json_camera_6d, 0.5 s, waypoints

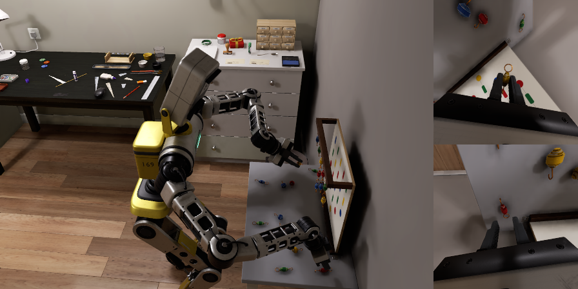R 382 415 1333, 43 69 58, -9 -60 79, 30. L 343 78 1599, 81 48 34, 50 -86 4, 14. Base. Camera 1205, -3 -80 -61
{"right": {"position": [0.382, 0.415, 1.333], "rotation": [-0.897, 0.397, 0.194, -0.094, -0.599, 0.795], "gripper": 0.030}, "left": {"position": [0.343, 0.078, 1.599], "rotation": [-0.315, -0.137, 0.939, 0.502, -0.864, 0.043], "gripper": 0.014}, "base": [0.000, 0.000, 0.000]}

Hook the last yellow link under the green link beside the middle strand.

{"right": {"position": [0.381, 0.414, 1.333], "rotation": [-0.897, 0.397, 0.194, -0.094, -0.599, 0.795], "gripper": 0.030}, "left": {"position": [0.354, 0.068, 1.538], "rotation": [-0.304, 0.425, 0.852, 0.220, -0.839, 0.497], "gripper": 0.009}, "base": [0.000, 0.000, 0.000]}
